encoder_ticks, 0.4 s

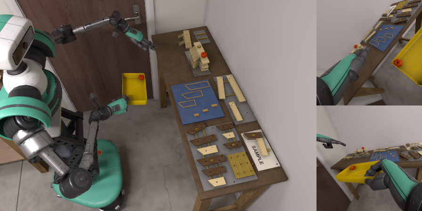R joints 42 49 -85 128 157 44 -45, 375 46 994, 21 80 -57, 97 -11 19, 0, tips 16 40 124, 24 54 125, 8 50 124, -10 43 56, -22 42 51. L joints 31 56 -16 104 63 -75 2, 512 315 1070, 0 0 -100, -94 35 0, 29, tips 56 -104 74, 26 -144 97, 5 -152 103, -10 -38 59, -24 -37 54. Torso joints 363. Base. Camera 434 -797 2033, 9 58 -81, 98 -21 -4
2524,2602,1085,3502,3840,2547,1535,0,16,40,124,24,54,125,8,50,124,-10,43,56,-22,42,51,2402,2686,1862,3226,2766,1190,2065,29,56,-104,74,26,-144,97,5,-152,103,-10,-38,59,-24,-37,54,363,0,0,2048

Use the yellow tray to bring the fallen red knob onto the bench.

2522,2601,1086,3500,3835,2545,1538,0,14,74,106,19,34,114,4,37,117,-10,43,56,-21,42,51,2402,2686,1862,3225,2766,1192,2064,29,56,-104,74,26,-144,97,5,-152,103,-10,-37,59,-24,-37,54,363,45,22,2066
